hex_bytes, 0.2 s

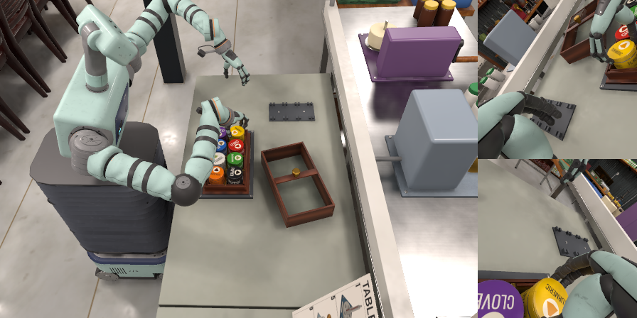R -62 1002 973, -1 100 3, 74 -1 68, 46, tips 13 10 104, 21 68 106, 5 69 105. L -61 930 1177, 0 100 0, -85 0 53, 67, tips 12 0 104, 20 -79 106, 6 -80 105. Base. Camera 1873, -4 77 64, 100 5 0

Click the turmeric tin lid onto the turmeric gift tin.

7FE80084280080080095D7E667E84D80F8CD81A8008CE827800800800800800800297800800800800800800800800800800800800
